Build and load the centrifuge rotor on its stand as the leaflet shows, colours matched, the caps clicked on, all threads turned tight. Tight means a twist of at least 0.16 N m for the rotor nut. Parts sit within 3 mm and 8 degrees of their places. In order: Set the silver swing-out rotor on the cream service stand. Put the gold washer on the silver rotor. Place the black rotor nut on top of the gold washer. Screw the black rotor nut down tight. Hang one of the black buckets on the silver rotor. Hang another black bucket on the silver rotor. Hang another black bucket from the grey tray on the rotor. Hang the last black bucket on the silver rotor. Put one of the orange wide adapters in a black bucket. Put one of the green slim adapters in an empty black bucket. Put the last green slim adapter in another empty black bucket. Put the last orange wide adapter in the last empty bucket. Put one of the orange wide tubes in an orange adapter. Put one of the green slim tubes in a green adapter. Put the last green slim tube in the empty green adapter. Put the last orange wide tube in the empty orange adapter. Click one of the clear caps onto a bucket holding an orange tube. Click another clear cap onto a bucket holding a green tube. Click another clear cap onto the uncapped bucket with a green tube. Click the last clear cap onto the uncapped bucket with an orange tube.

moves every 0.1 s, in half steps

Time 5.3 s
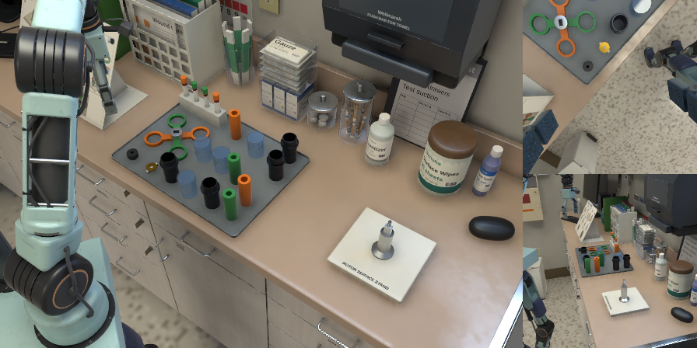C549 R406696486500600501533501406138e423613401

hold
E510496
E534487
E562476
E577470
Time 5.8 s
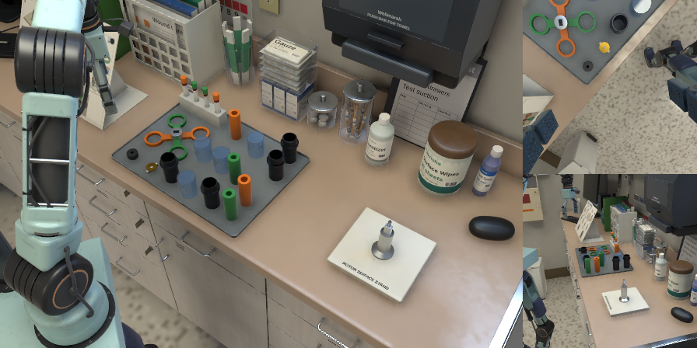C549 R406696486500600501533501406138e423613401

E570473
E545483
hold
hold
hold
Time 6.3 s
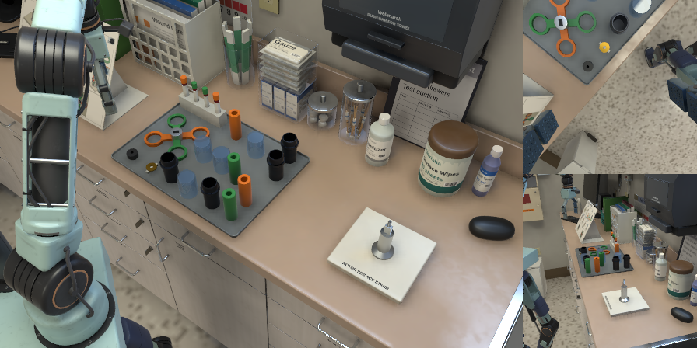C549 R406696486500600501533501406138e423613401

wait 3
B502500500
B512501500
B528503500
B541504500
B546504499
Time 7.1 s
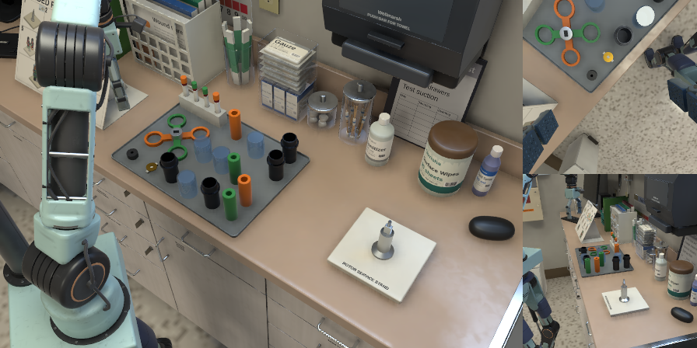C549 R412696489500600501533501406138e433613405

B541503499
B527502500
B511501500
hold
hold
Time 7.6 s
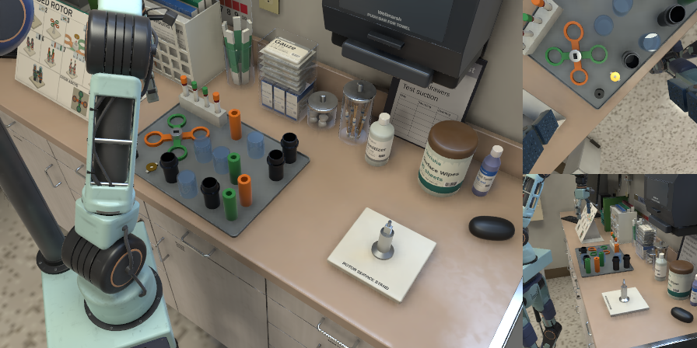C549 R427696496500600501533501406138e445613410

hold
hold
hold
R501502502500498500460
R503508512500492500460
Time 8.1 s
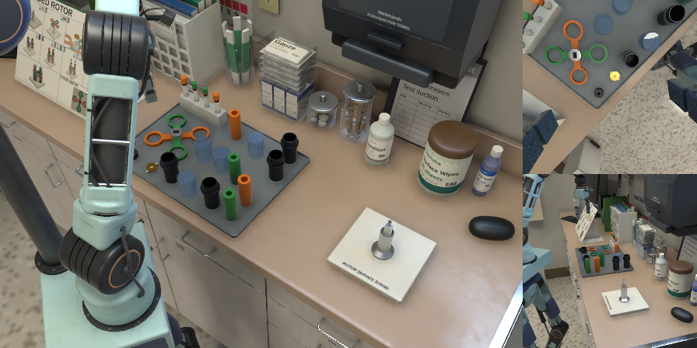C549 R427697496500600501534501406137e444613410

R504516524500484500460
R505538533500476500460
R505560537500470500460
R507574539500468500460
R507576539501468502500
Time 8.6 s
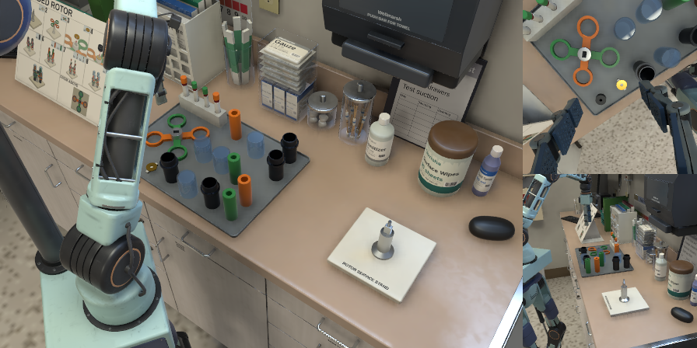C549 R429709504500600500554500416073e449620421

R508576538501468502500
R508576538502466499500
R505576537502466499500
R505580537503466501500e521552546
R506580534503466501500e520552542
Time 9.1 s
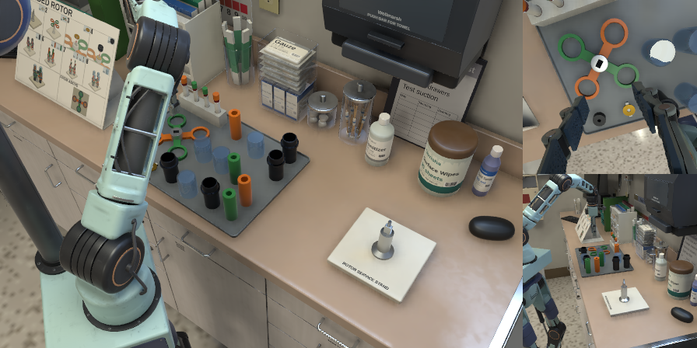C549 R430728514500600499576500435062e454634435

R508578531503468501500e517552539
R504572524500470500500
R502566518500474500500
R502554511502480499500
R501538504503488501500
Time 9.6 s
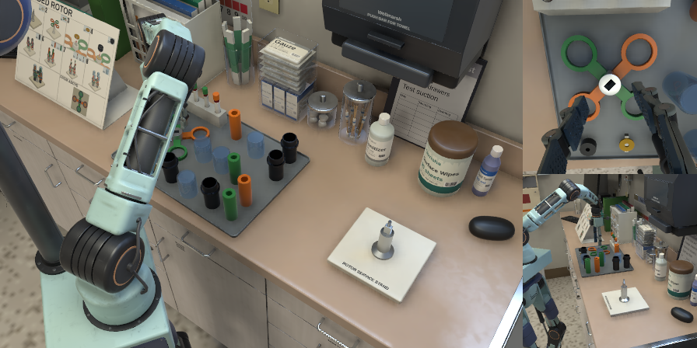C549 R432750521500600499592500460062e457646444

R500518500
hold
R500500500
hold
hold
hold
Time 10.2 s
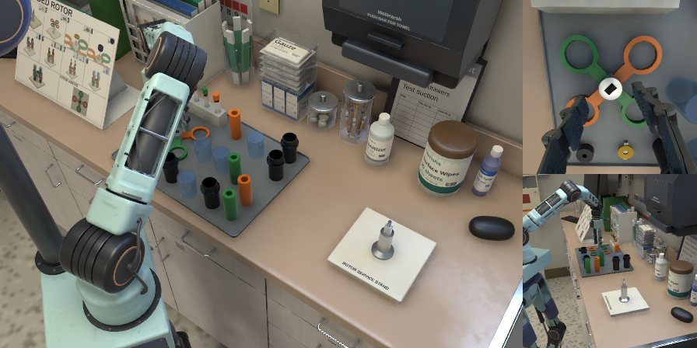C549 R432752521500600500592500462062e457647444

R502518503500500500490
R505536504
R505540504
R503530501
R500516500
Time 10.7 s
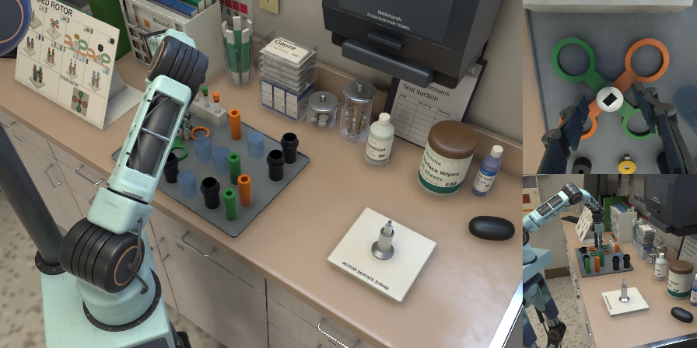C549 R433760521500600500592500462062e457651447

hold
hold
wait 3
R500500500500500500475
hold
hold
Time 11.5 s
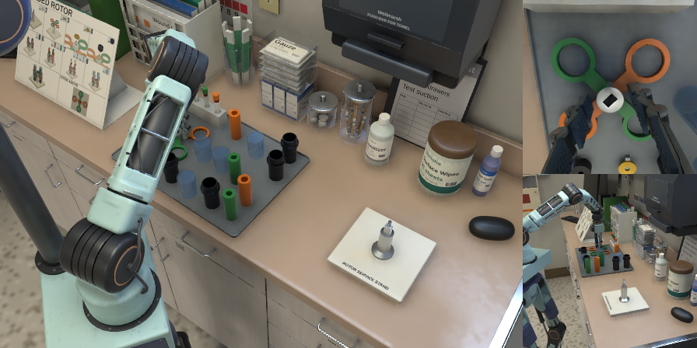C549 R433760522500600500592500462050e457651447

hold
hold
hold
R502488499500500500491
R503464498500502500500
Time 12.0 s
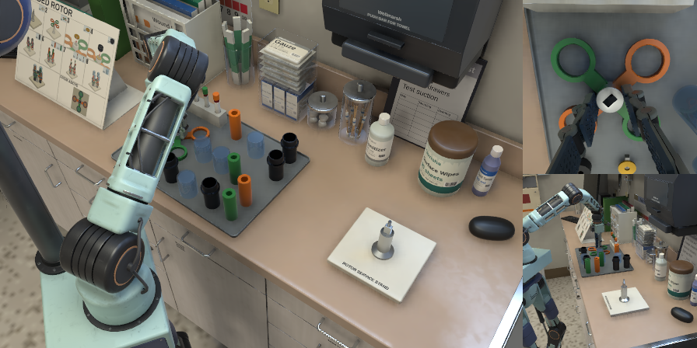C549 R433759521500600500592500462035e457651446

R508438494500506500500
R519420485500508500500e511458469
R536414474499510498500e519452456
R551420461500512500500e522448447
R563430451498514501500
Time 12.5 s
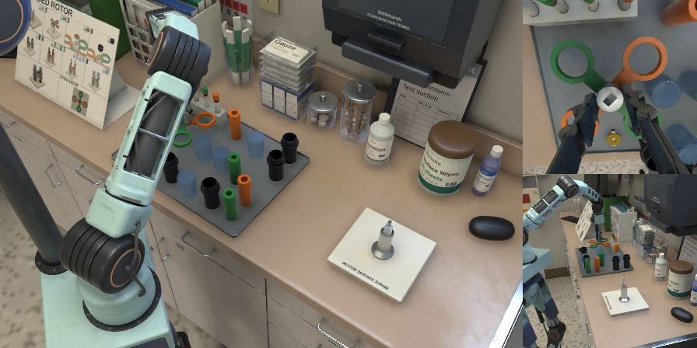C549 R440739516500600501589500454034e461638436

R574440446498514501500
R579450443497512499500
R580460440497512499500
R582466436500514500500
R587472435500514500500
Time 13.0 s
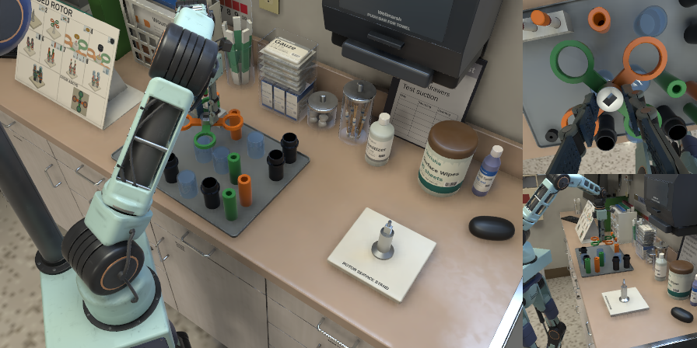C549 R461726500500600501582501443034e467626417

R587476435497512499500
R587480435497512499500e517480443
R588484434500514500500
R587486433500514500500
R588488434497512499500
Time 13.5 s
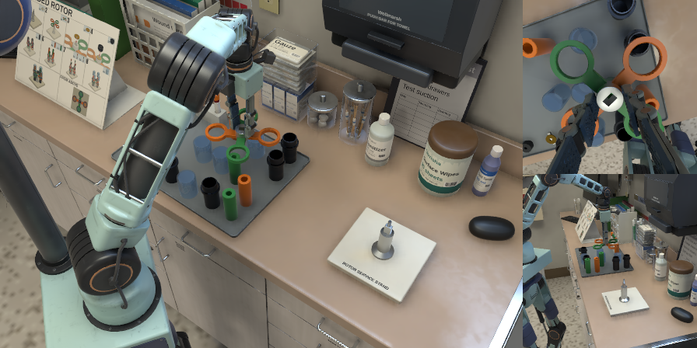C549 R485721482499600501575501434034e470619401

R587490435497512499500
R587492435499514498500
R587492433500514500500
R587494435500512500500
R588494437499512498500e521506467
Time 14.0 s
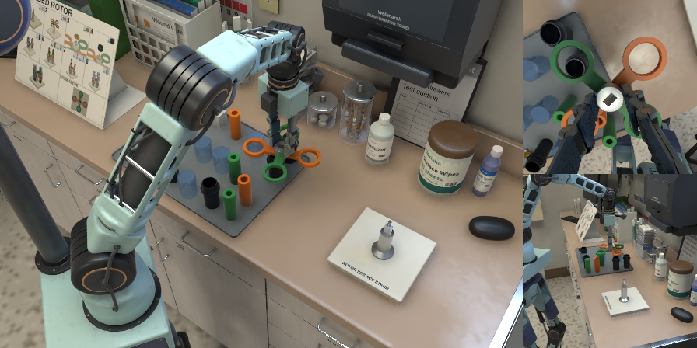C549 R509719463499600501566501425034e473618390

R588494434497514499500
R586494434500514500500
R587494435500512500500
R587492435499512498500
R588494434499514498500
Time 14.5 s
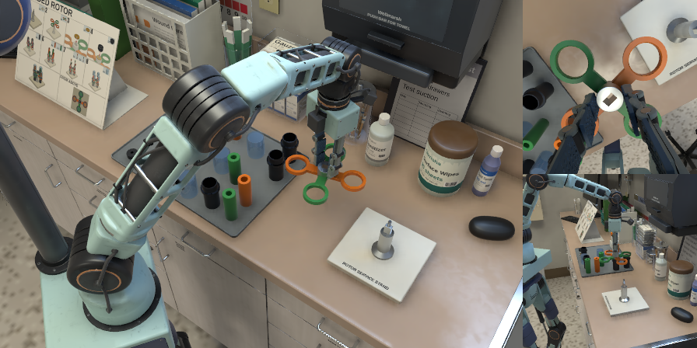C549 R533718445499600500557501418034e479621382

R588494434500514500500
R588494434500512500500
R587496435499512498500
R582500439499512498500
R572508445499512498500e536532481
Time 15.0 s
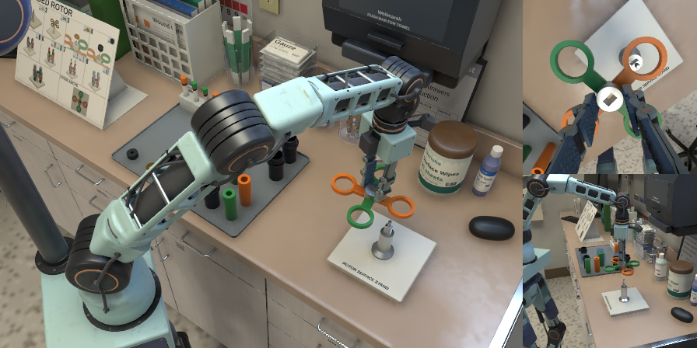C549 R555717429499600500547501412034e488628378

R553518460501508497500e531528485
R531528477502506499500
R512522492
R503510498
hold
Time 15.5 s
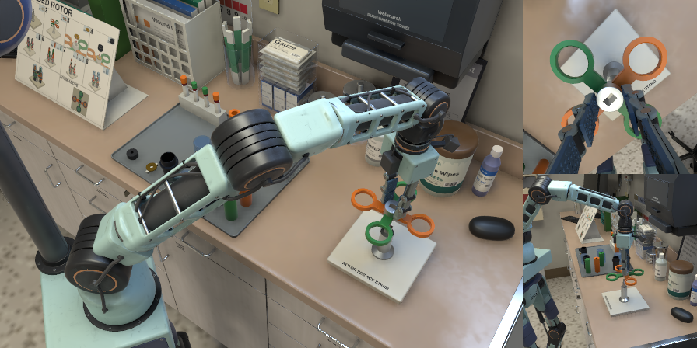C549 R565722421499600501542501409034e493633375

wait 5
R498498501
hold
hold
hold
R499502498
